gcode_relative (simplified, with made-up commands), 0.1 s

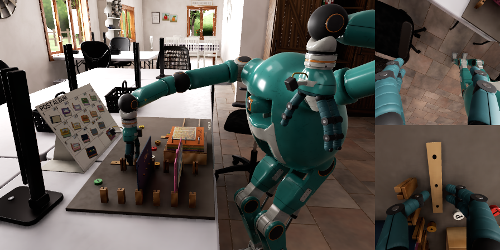R 660 -95 775, -1 1 -100, -41 -91 -1, 32, tips 0 -25 145, 12 24 147, -12 24 146. L 319 424 1053, 0 0 -100, 0 -100 0, 126, tips 0 75 145, 12 -74 147, -12 -74 147. Base. Camera 776 847 1275, -33 -88 -35, -94 35 1

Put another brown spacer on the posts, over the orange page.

T1 G91 G1 X-0.1 Y-0.8 Z-2.3 A0.0 B0.0 C0.0 S31.8
